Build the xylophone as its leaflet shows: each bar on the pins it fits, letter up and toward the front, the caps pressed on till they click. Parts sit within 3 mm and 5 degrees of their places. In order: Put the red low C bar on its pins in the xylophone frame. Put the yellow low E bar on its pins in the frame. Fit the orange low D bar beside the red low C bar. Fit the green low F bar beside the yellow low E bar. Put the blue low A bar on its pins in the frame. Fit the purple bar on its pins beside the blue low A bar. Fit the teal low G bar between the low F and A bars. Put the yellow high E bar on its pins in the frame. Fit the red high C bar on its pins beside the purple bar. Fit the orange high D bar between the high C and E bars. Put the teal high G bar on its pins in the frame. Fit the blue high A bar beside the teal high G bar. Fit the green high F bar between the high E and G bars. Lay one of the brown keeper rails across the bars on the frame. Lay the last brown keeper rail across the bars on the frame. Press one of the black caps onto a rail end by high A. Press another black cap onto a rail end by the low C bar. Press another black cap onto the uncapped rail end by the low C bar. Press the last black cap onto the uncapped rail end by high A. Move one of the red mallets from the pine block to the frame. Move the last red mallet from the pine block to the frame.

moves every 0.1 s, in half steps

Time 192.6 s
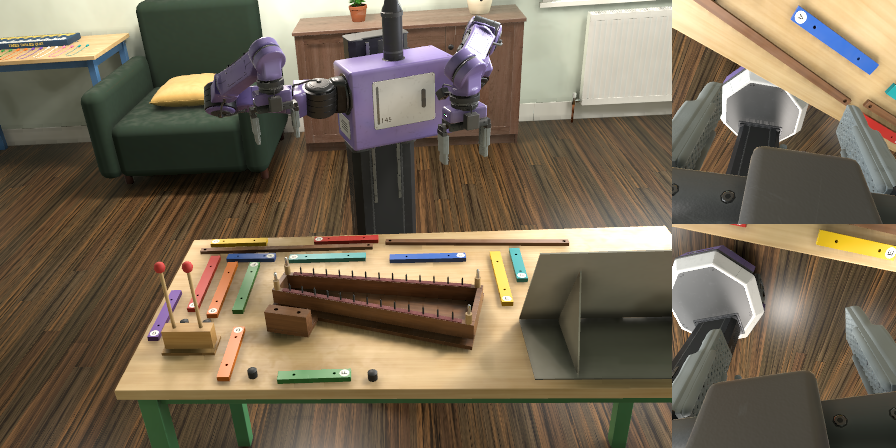C528 R449658660500600500404500471094e404645717 L565665623500600500404500471094e590612703

R500500500500500500460
R484500495500502500460
R458502489500506500460
R424522479500510500479e495510536
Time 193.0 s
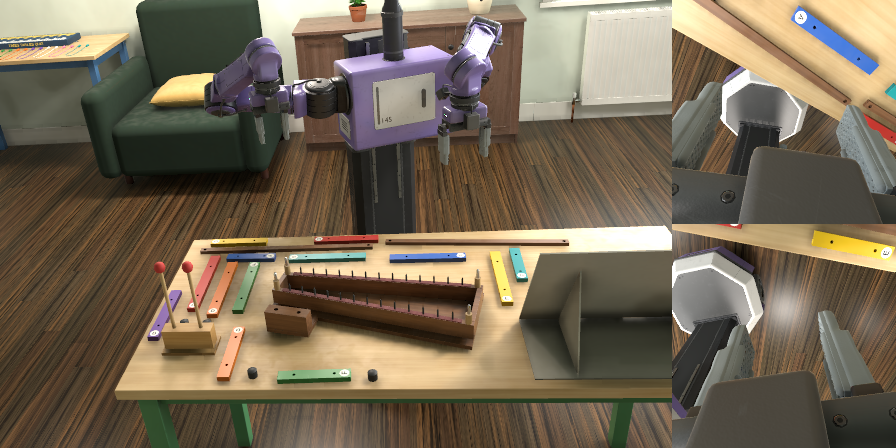C528 R446659659500600500404500472043e404645718 L566665623500600500404500471094e590612703

R396556472500514500500e493526547
R382588463500516500500e494534550
R377606456500518500500e495542541
R384616446499518502500e497546517 Le501502498
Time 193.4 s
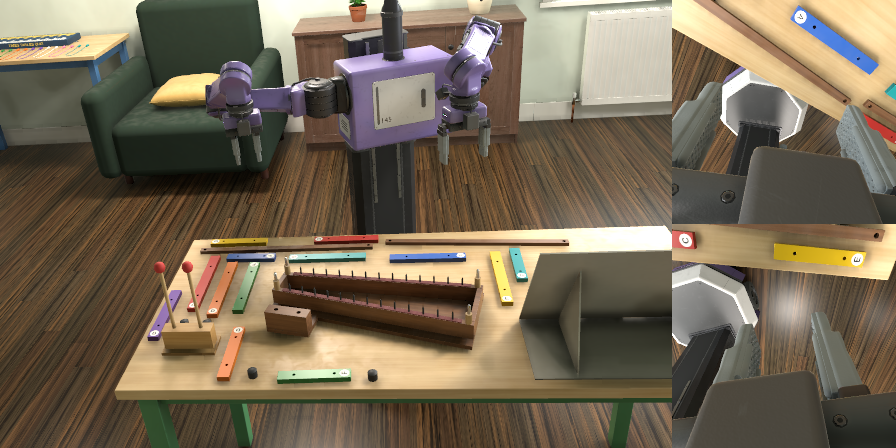C528 R427672653501600500402501481043e403650726 L565665623500600500404500471094e590612703

R396618432499518502500
R409620419499518502500
R420620407499518502500
R429618396499518502500
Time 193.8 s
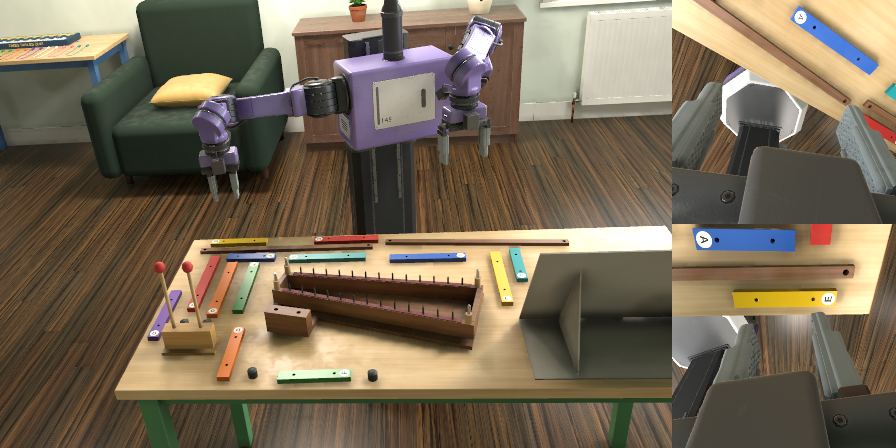C528 R412692640501600501400501492043e403656722 L565665623500600500404500471094e590612703

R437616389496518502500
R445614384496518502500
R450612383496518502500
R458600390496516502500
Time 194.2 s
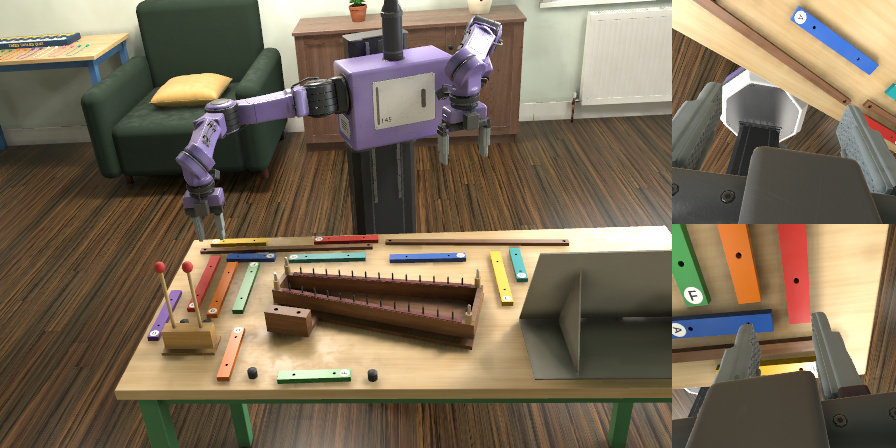C528 R402711621502600502400501502043e406655707 L565665623500600500404500471094e590612703

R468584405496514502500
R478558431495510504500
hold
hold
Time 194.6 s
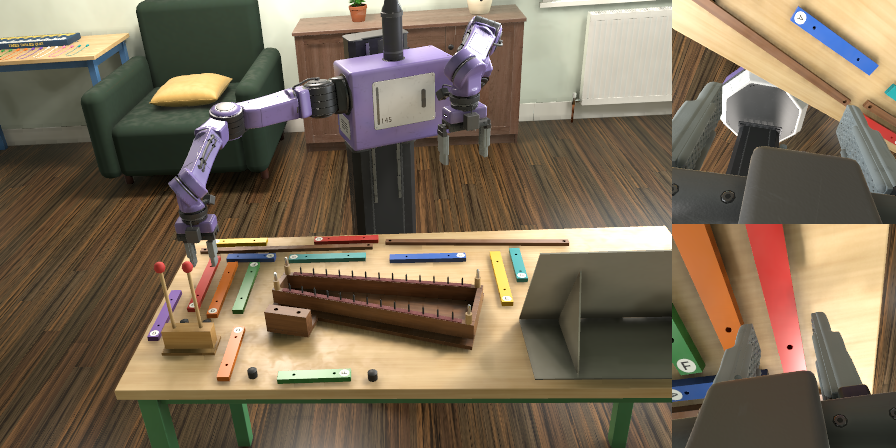C528 R399721611500600501400500507043e411654693 L565665623500600500404500471094e590612703

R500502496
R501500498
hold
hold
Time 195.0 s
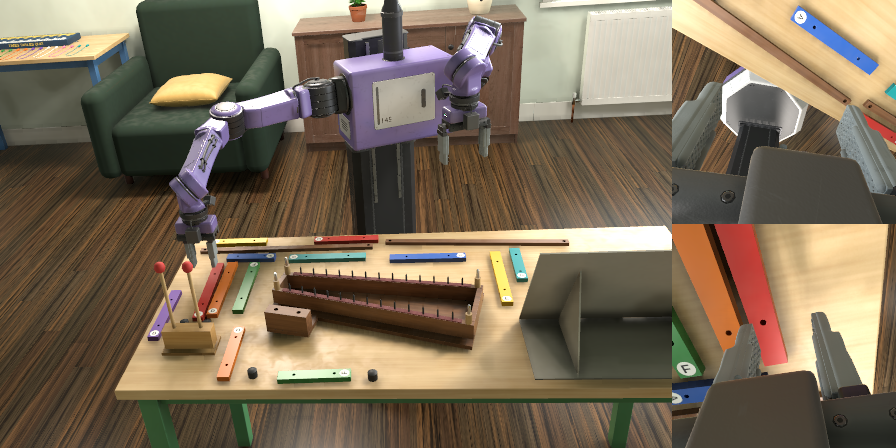C528 R399721610500600500400500507043e412654693 L565665623500600500404500471094e590612703

R507502523500500500490
R514504552
R519506583501498498500
R522508601
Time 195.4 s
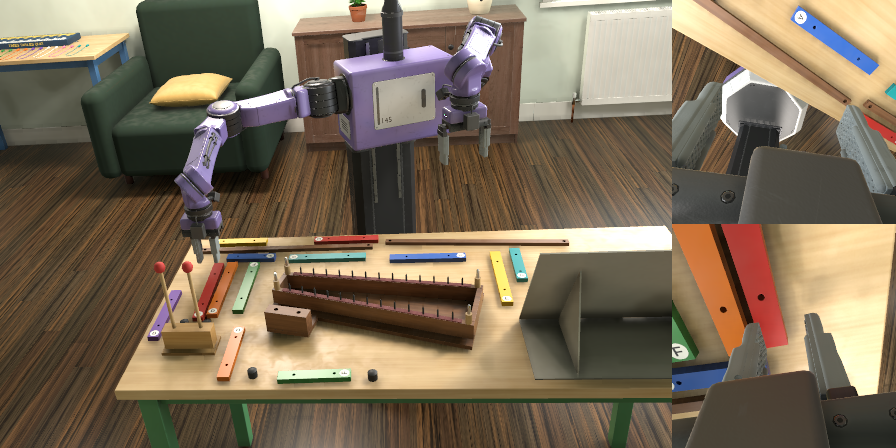C528 R401722619500600500400500507033e408655700 L565665623500600500404500471094e590612703

R523508611501498498500
R525510612
R523508599501498498500
R520508581
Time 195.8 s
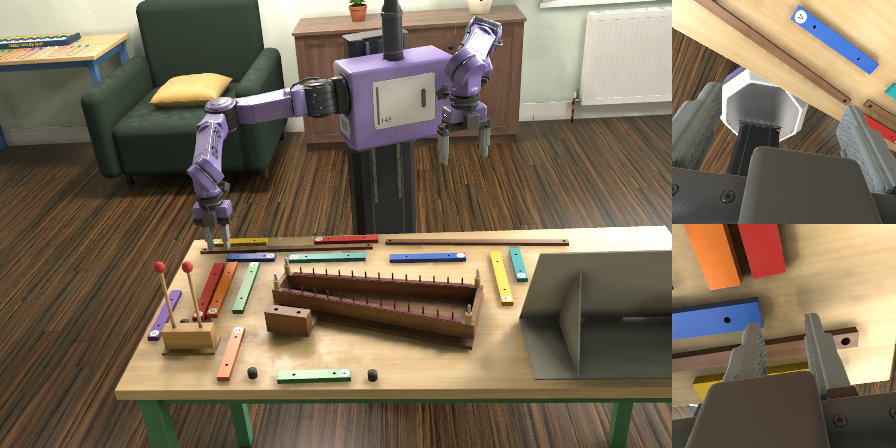C528 R405723636500600499400500506033e404658718 L565665623500600500404500471094e590612703

R512504551
R506506525
R502524508
R501542503
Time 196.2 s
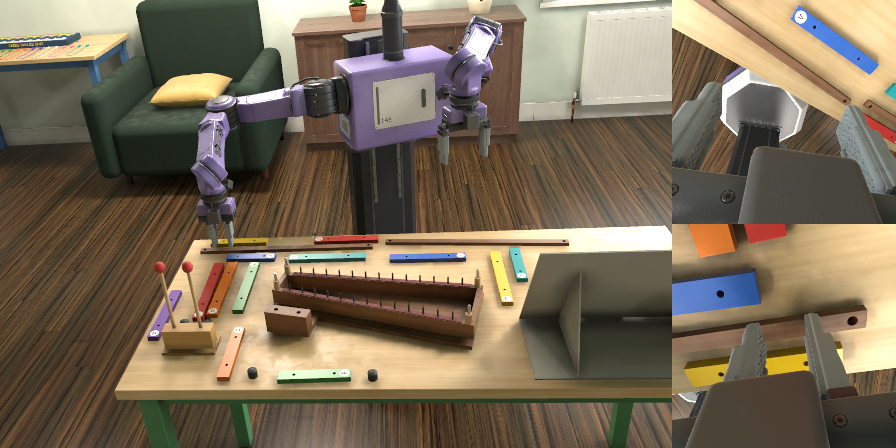C528 R406725641501600500400501506033e403659724 L565665623500600500404500471094e590612703

R500538500
R500522500500498500484
hold
hold
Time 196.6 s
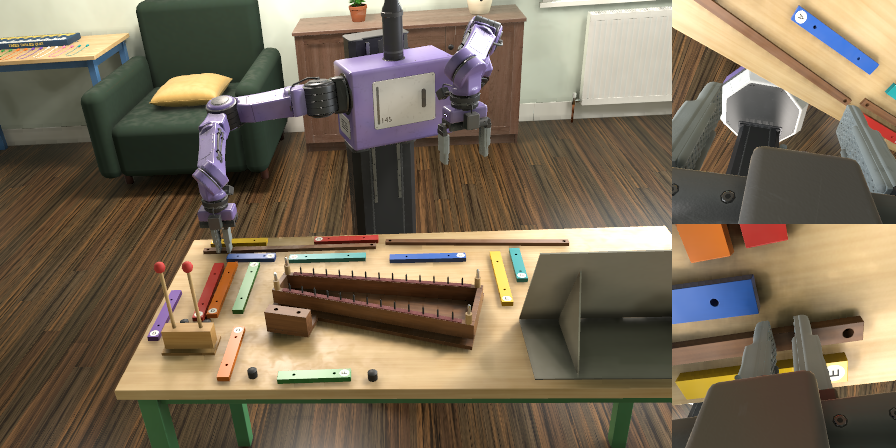C528 R406729641500600500400500505017e403659723 L566665623500600500404500471094e590612703

R499504502500500500500
R500500500
R503470499
R510434494
R533396483
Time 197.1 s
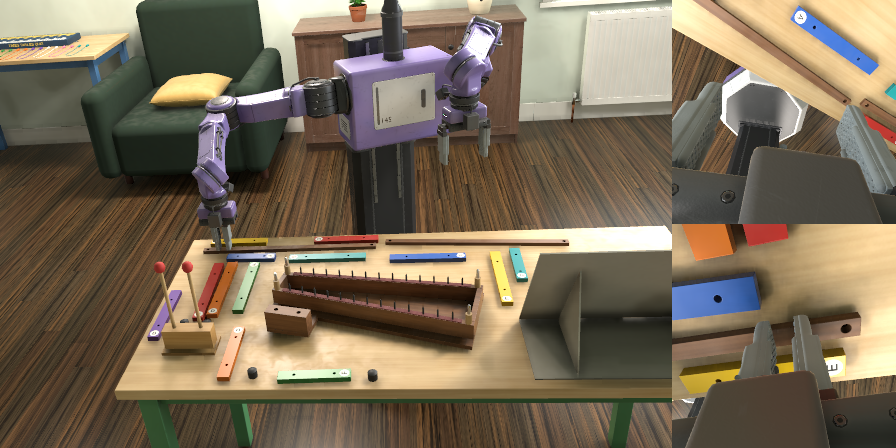C528 R406725640501600500400501505017e403659724 L565665623500600500404500471094e590612703

R561380466
R594392446
R620414434
R639438426
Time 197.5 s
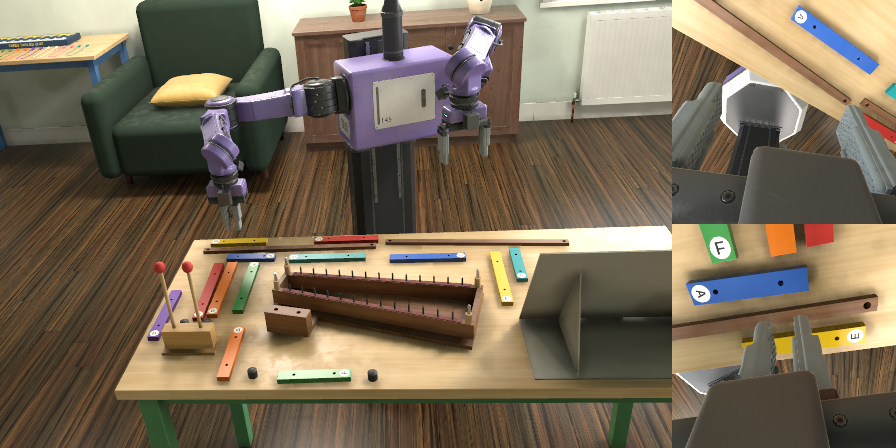C528 R419707633500600499400500505017e404656716 L565665623500600500404500471094e590612703

R648454429
R655462440
R661466455
R665466476
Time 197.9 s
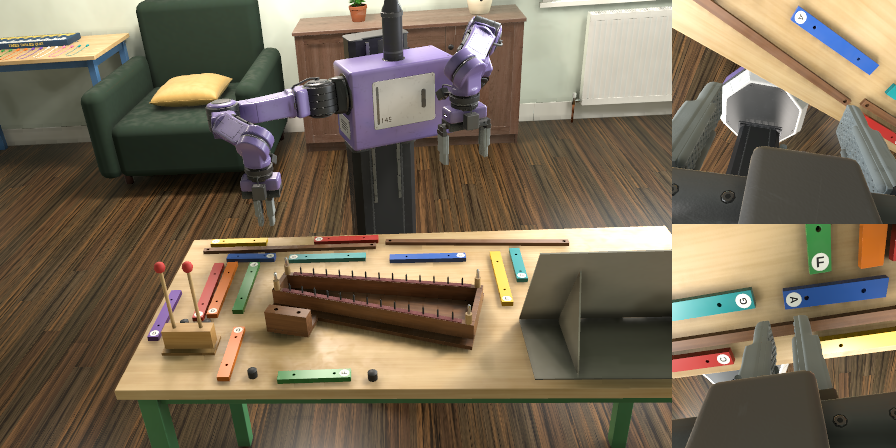C528 R444700622500600500400500505017e409653698 L565665623500600500404500471094e590612703

R665466495
R664466517
R662468532
R662472544
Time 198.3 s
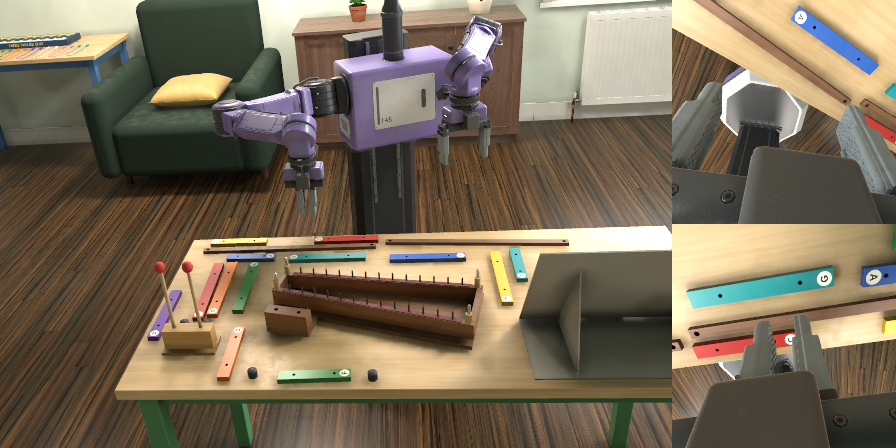C528 R471695623500600500400500505017e416650686 L565665623500600500404500471094e590612703

R657480548e555480435
R631502542
R596524533
R554526518
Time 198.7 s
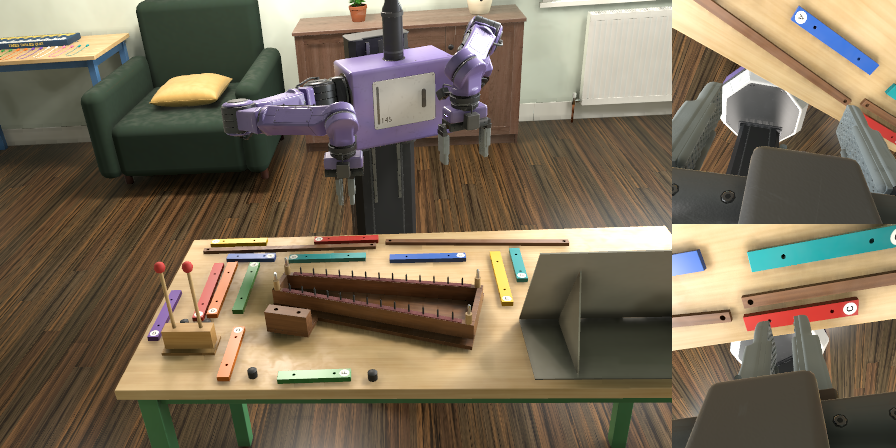C528 R494694630500600500400500505017e424647676 L566665623500600500404500471094e590612703

hold
hold
R502500501
hold
hold
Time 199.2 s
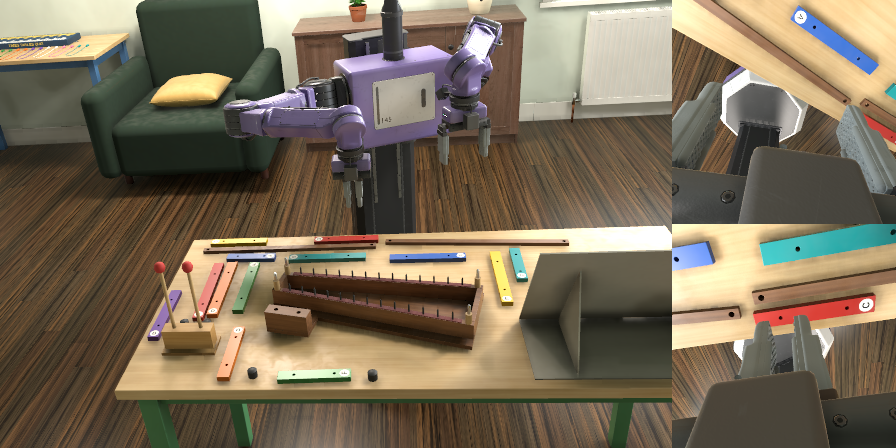C528 R497696631500600500400500505017e425647675 L565665623500600500404500471094e590612703

R467510490500500500483
R432518478
R389530465
R364536455
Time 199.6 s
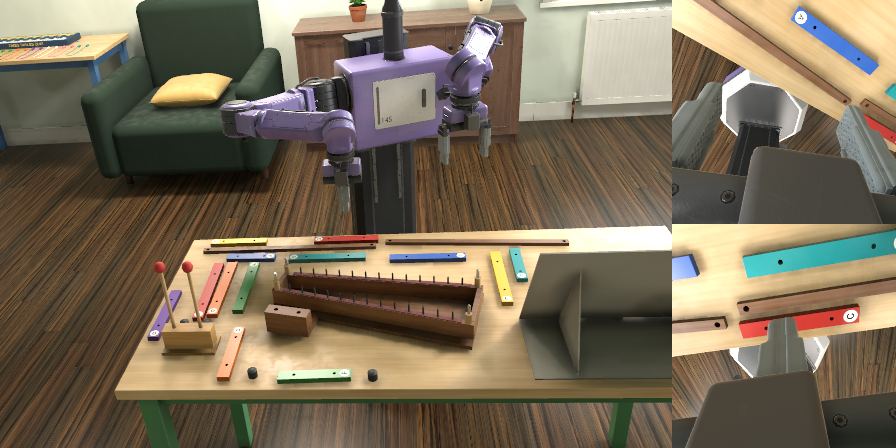C528 R488698628500600500400500505000e421648679 L566665623500600500404500471094e591612703

R348542450
R344542450
R342542449
R342542449
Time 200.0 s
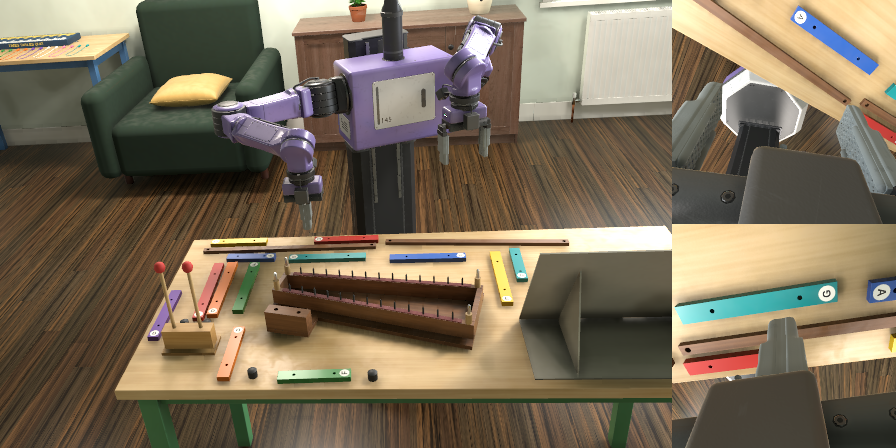C528 R463705620501600500400501505000e414651688 L565665623500600500404500471094e591612703

R342542449
R342542449
R342542449
R342542449499502502500
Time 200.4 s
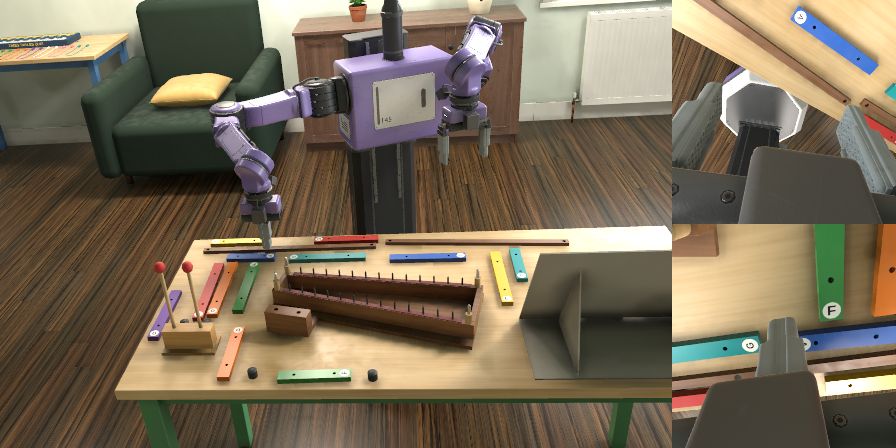C528 R437712611501600500400501505000e412653691 L565665623500600500404500471094e591612703

R342542449e513512478 Le499500502
R347540449
R368536457
R395528466
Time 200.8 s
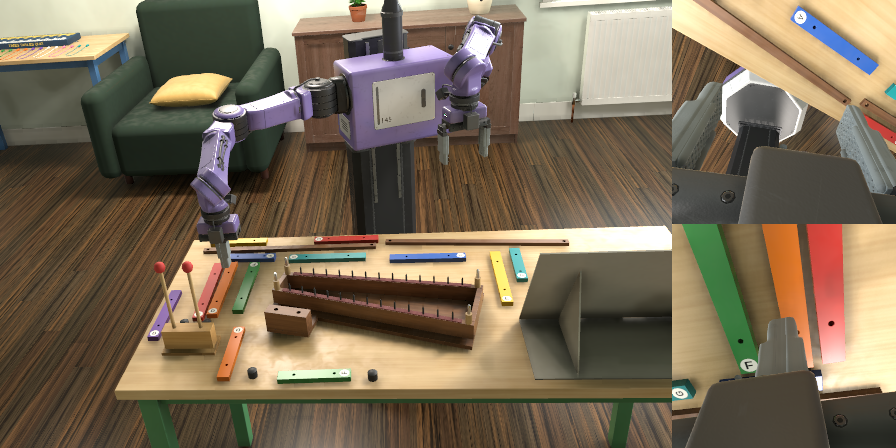C528 R411719603501600501400501506000e415655686 L565665623500600500404500471094e590612703

R436516479
R469506489
hold
hold
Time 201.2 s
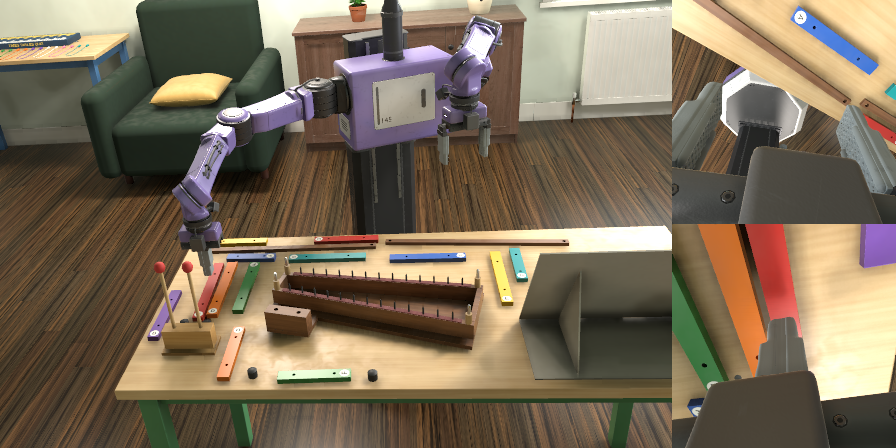C528 R403721601501600500400501506000e418655683 L565665623500600500404500471094e590612703

hold
R501500498
hold
R501508494
R501522487
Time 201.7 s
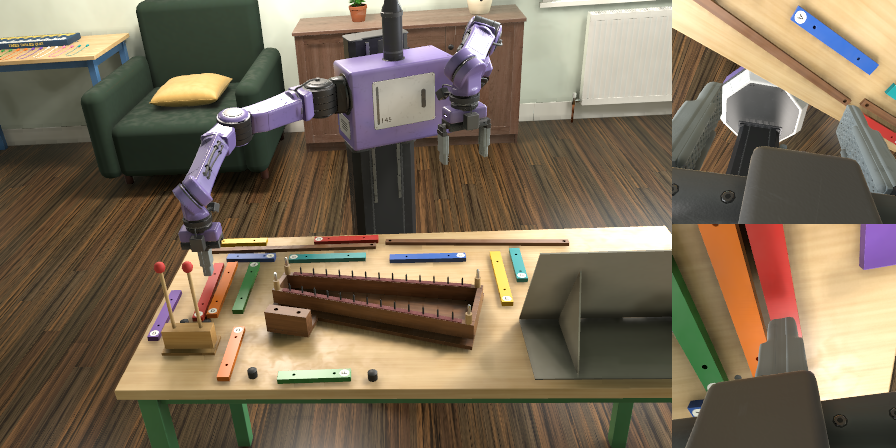C528 R403721601500600500400500506000e418655682 L565665623500600500404500471094e590612703

R500532484500498500500
R501532487
R501526491
R500522496
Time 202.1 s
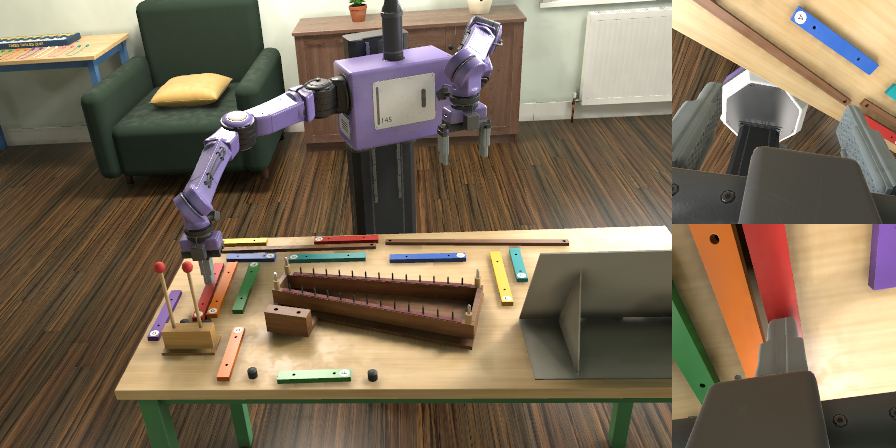C528 R403726598500600500400500505000e421657679 L565665623500600500404500471094e590612703

R501518498
hold
R496506500
R488504500
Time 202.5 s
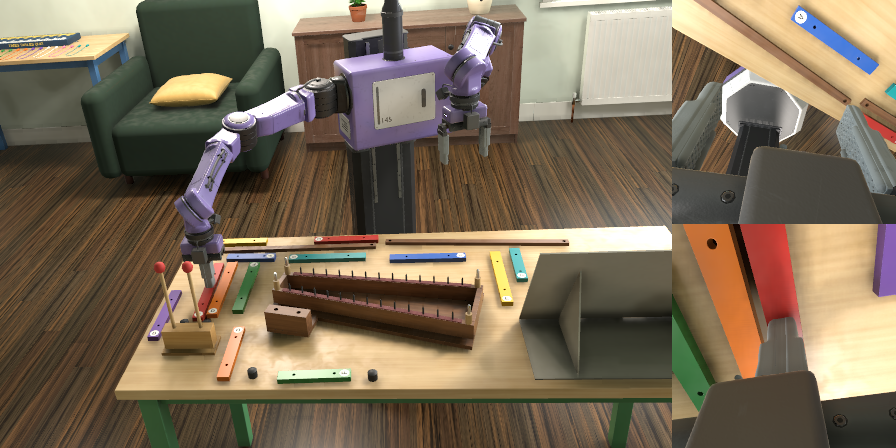C528 R403728598500600500400500505000e422658678 L566665623500600500404500471094e590612703

R481504501
R477504500
R481504501
hold
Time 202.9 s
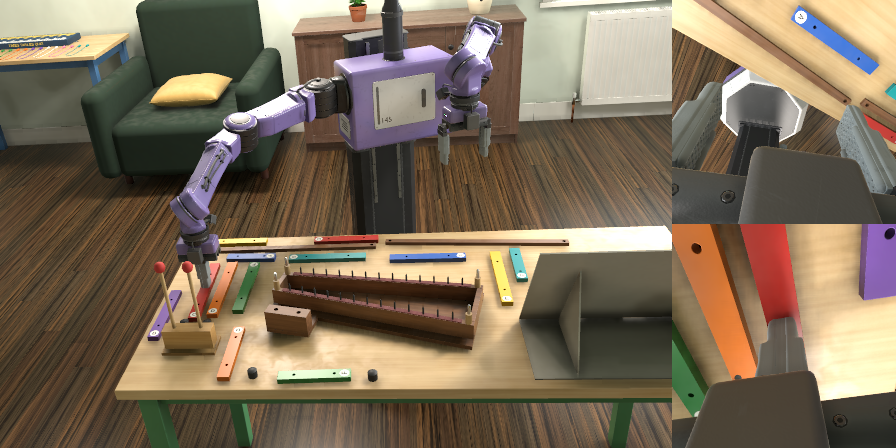C528 R400728598500600500400500505000e423658677 L566665623500600500404500471094e590612703

R494496503499500502540
R495482504499500502540
R498466508500500500531
R502454513
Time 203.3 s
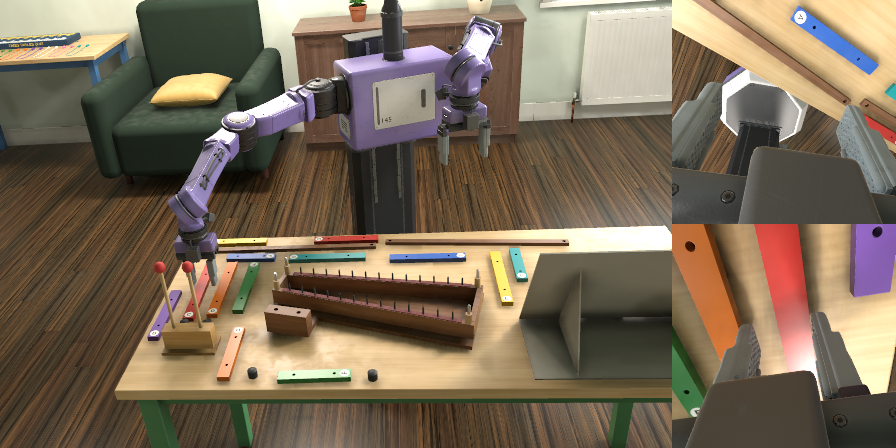C528 R399726598500600500400500505043e421657679 L565665623500600500404500471094e590612703

R502458513
R502474508
R500490504
R499498502500500500500
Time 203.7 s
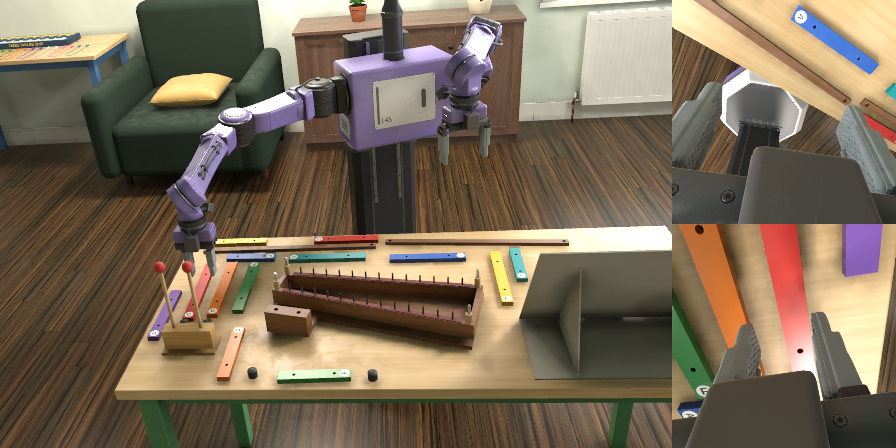C528 R399721600500600500400500505043e419655681 L565665623500600500404500471094e590612703

hold
hold
hold
hold
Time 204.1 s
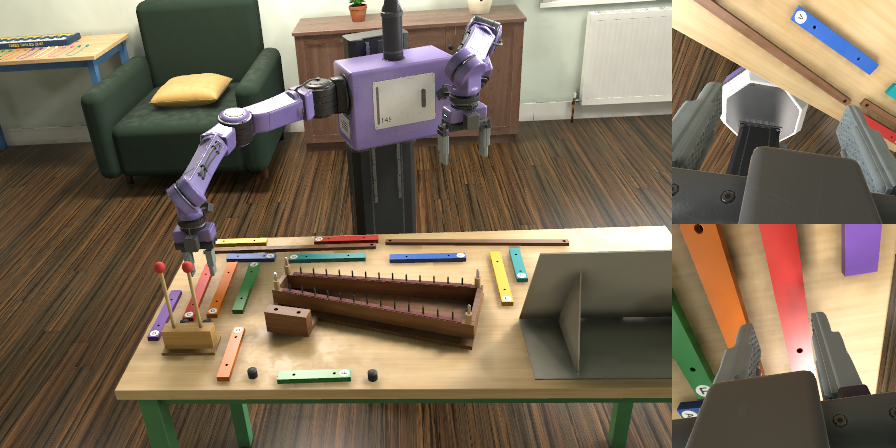C528 R399721600500600500400500505043e419655681 L565665623500600500404500471094e590612703

R493516500
R487534502
R487548502
R493548500
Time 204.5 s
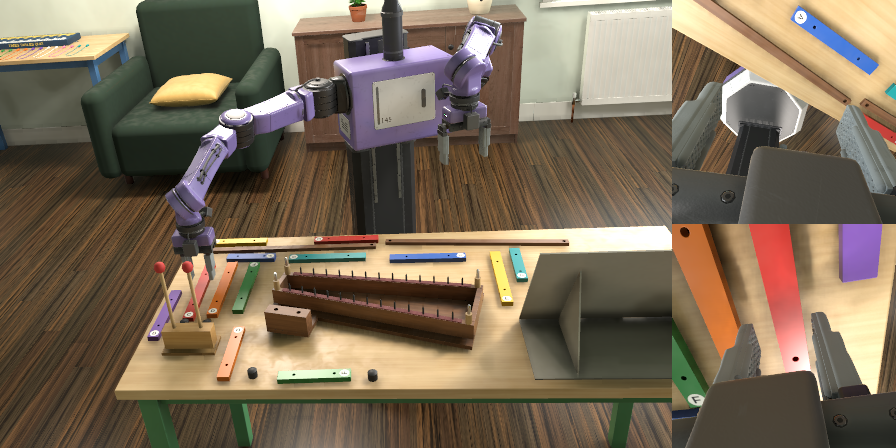C528 R398725600500600500400500505043e420656680 L565665623500600500404500471094e590612703

R497534501
R499516502500500500474
hold
hold
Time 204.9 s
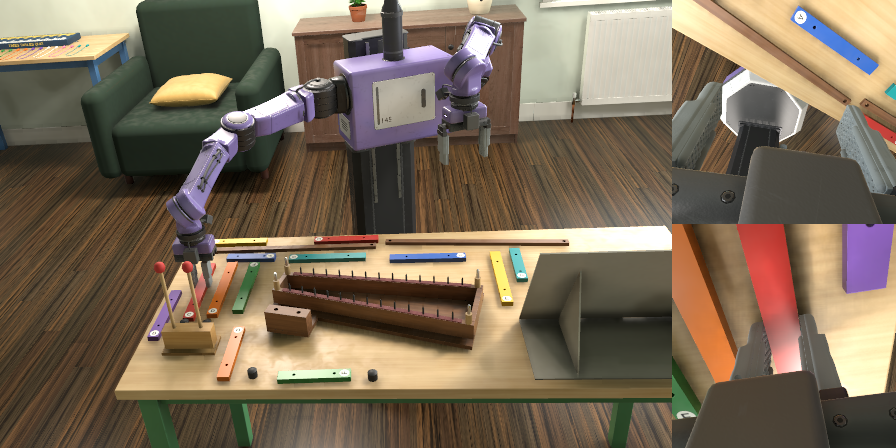C528 R397729601500600500400500505025e421658679 L565665623500600500404500471094e590612703

hold
R501494498
R503464499e494496506
R505426499500500500490e489486515
R519386495
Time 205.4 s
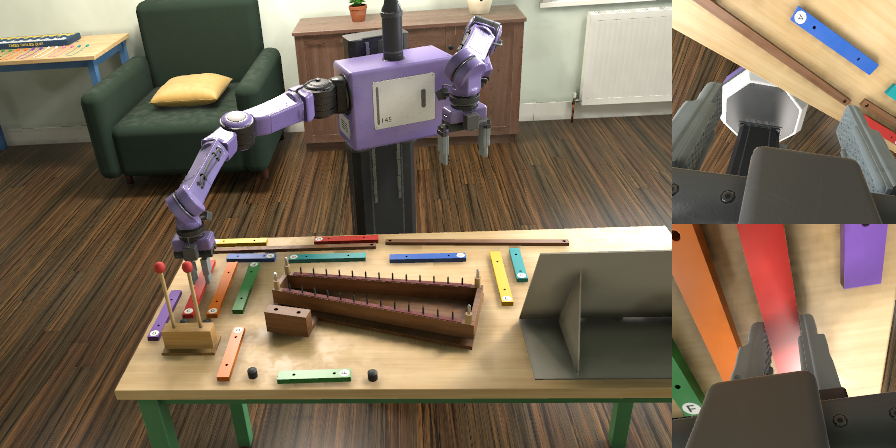C528 R398725600500600500400500505025e420657680 L565665623500600500404500471094e590612703

R537362492
R573364482
R603382475
R633416467
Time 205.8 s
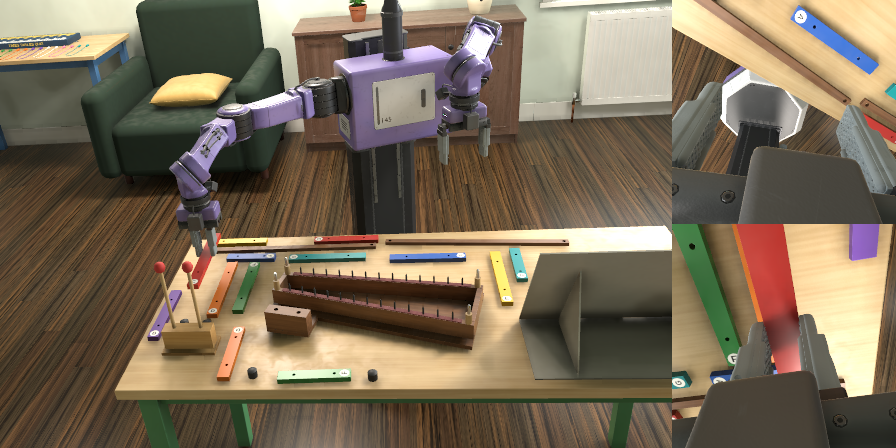C528 R407703598500600499400500505025e419651681 L565665623500600500404500471094e590612703

R651448463
R664474469e533494464
R669488481
R670496498
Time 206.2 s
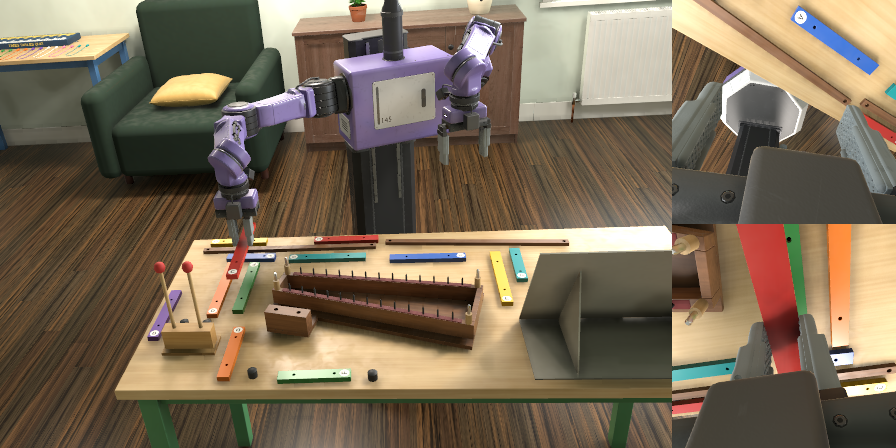C528 R433697592500600500400500505025e424649676 L565665623500600500404500471094e590611703

R669496513
R668496526
R668498538
R665500550e522494483
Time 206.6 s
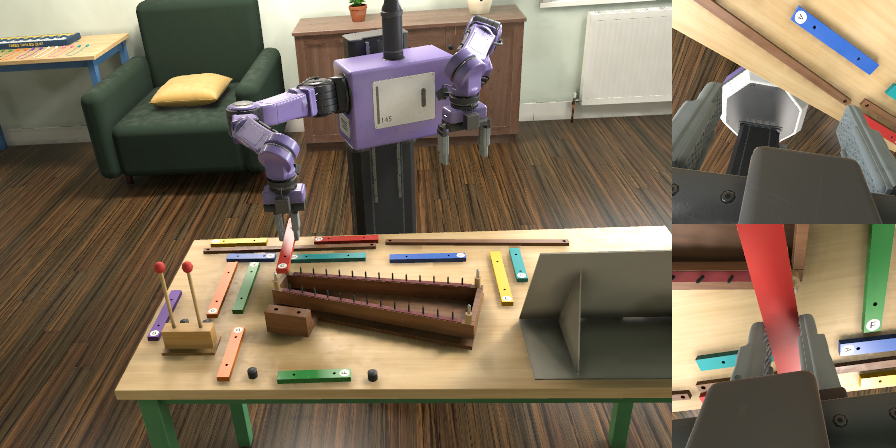C528 R461696595499600500400500505025e428647672 L565665623500600500404500471094e590611703

R663498558e526496480
R660498564
R652498566
R631498561
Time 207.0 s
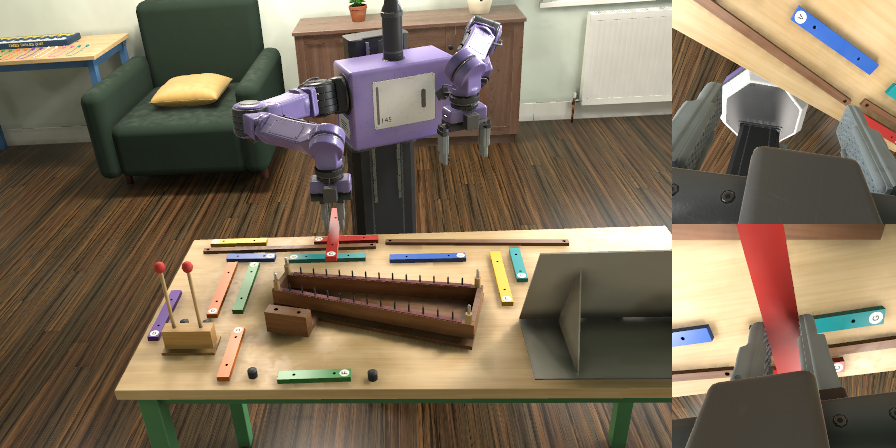C528 R487696605500600500400500505025e433646668 L565665623500600500404500471094e590612703

R604498552e534490478
R566500534
hold
hold
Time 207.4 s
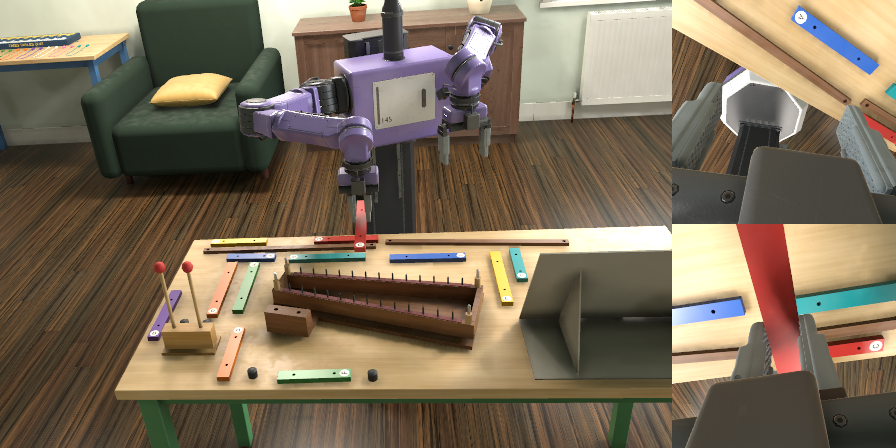C528 R501696611500600500400500505025e437644666 L566665623500600500404500471094e590612703

hold
hold
hold
B503500499
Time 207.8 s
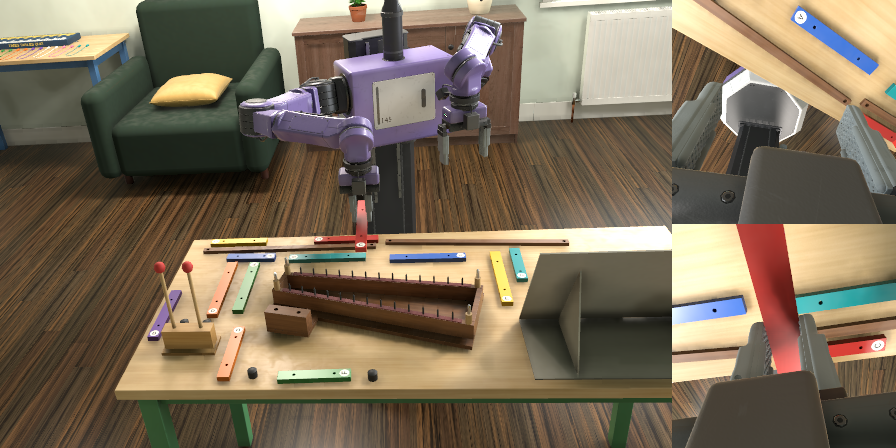C528 R501696612500600500400500505025e437644666 L565665623500600500404500471094e590612703

B513500496
B527500492
B541500488
B552499485
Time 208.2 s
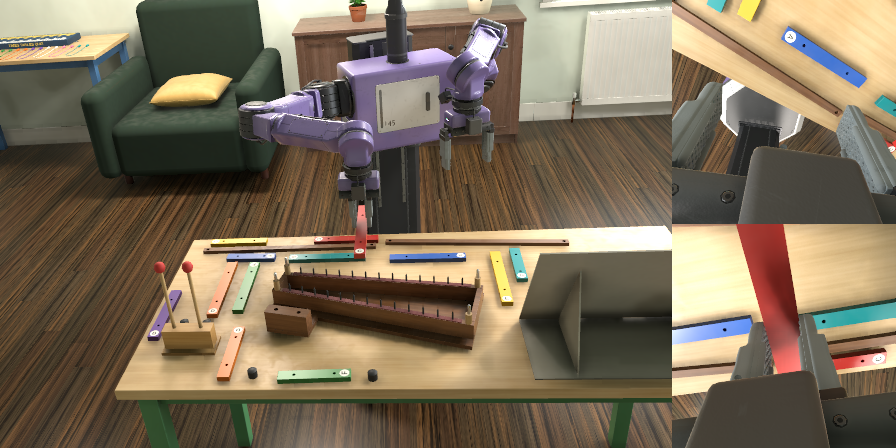C528 R501696601500600499400500508025e438644658 L566665611500600500404500473094e592612693

B560499482
B564499481
B563499482
B558499482
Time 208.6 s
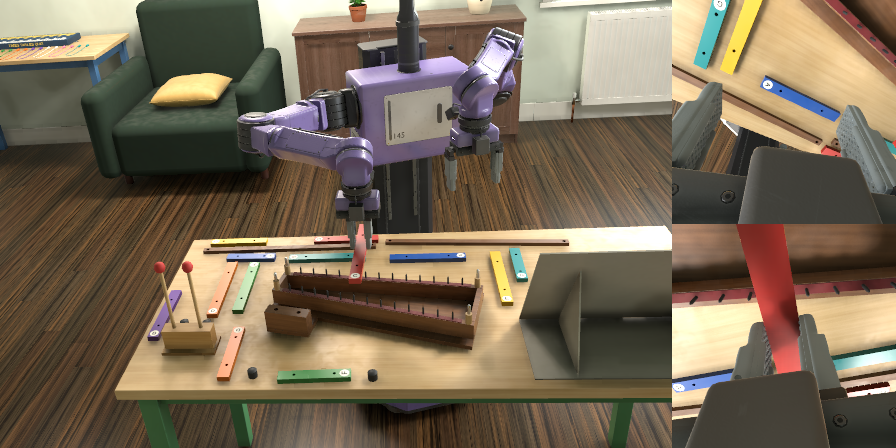C528 R499696577500600500401500513025e440644639 L564666583500600500402500478094e595612665

B551499485
B540499489
B526500493
B512500497
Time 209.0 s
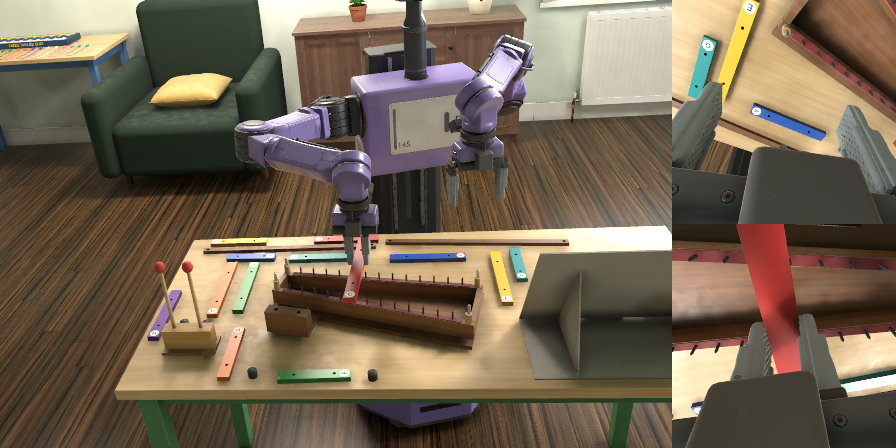C528 R498697563500600500401500516025e440644625 L563666567500600501402500481094e596612646

B508500490
B515499473
R497498501 B527499454
R493506491 L494506490 B536498442
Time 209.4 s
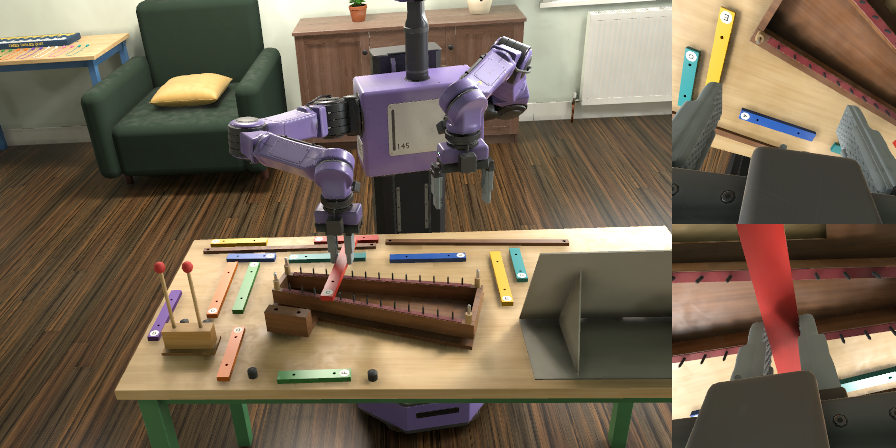C528 R486695562500600499403500525025e435644626 L551665560500600499400500490094e593612636

B540498437
B539498438
L499496506 B533498447
B523499461
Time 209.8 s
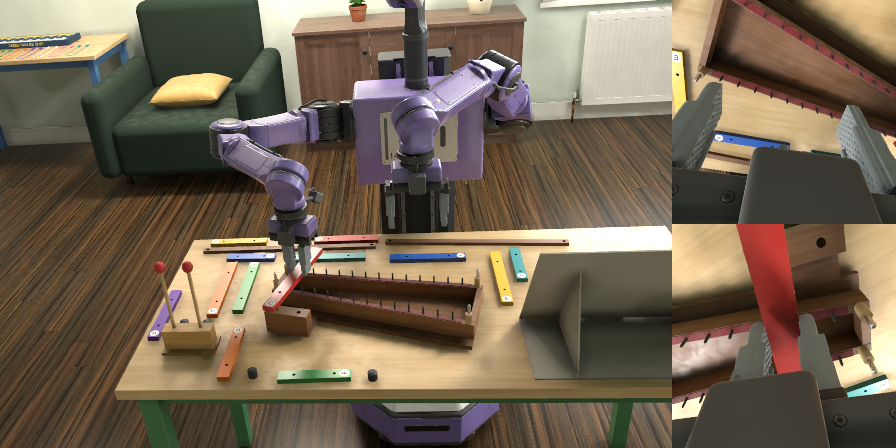C528 R463696557500600500409500541025e424644631 L527666545500600500400500507094e580612613

B512499481
R505498503 L505498503
R508496502 L510496503
hold
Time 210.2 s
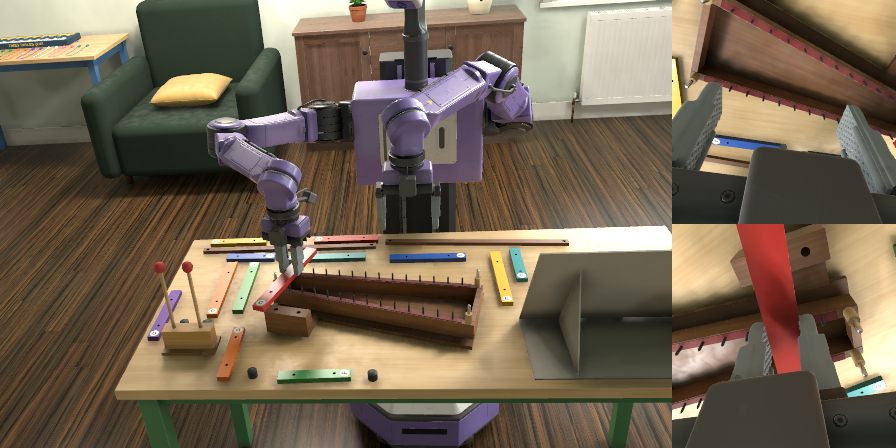C528 R461696557500600500409500542025e422644632 L525665544500600500400500509094e578612608

hold
hold
hold
hold
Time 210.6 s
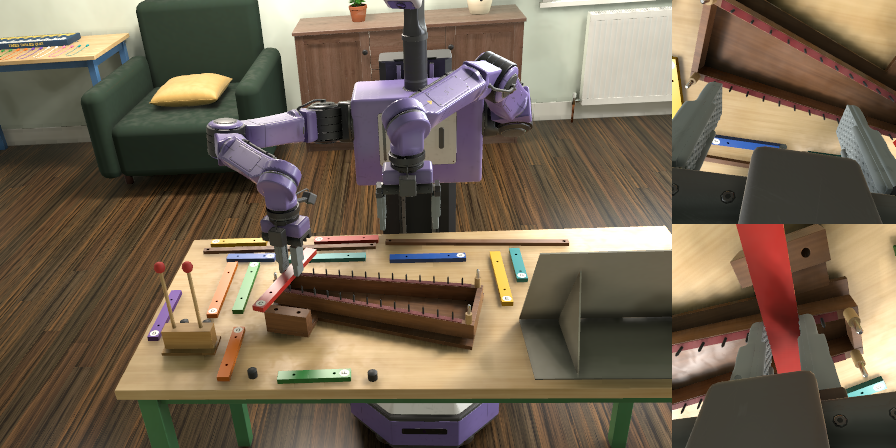C528 R461696557500600500409500542025e422644632 L525665543500600500400500509094e578611609

hold
R518498481500480500500 L520512530 B500500500
R535498460500458500500 L539526560
R558496437500432500500 L564542596
